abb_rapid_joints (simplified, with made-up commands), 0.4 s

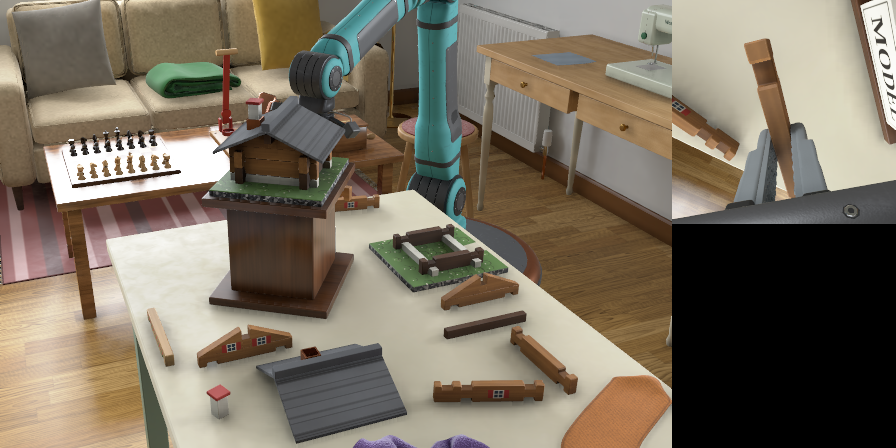R joints 11 2 105 0 72 82, 658 -114 105, 0 -1 -100, 100 -4 0, 13. Base. Camera 2043 438 713, -85 -31 -42, -35 94 0
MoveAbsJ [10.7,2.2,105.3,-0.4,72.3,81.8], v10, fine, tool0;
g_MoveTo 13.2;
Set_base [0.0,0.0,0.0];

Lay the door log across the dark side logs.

MoveAbsJ [-2.0,1.5,106.0,0.1,72.3,114.9], v300, fine, tool0;
g_MoveTo 0.2;
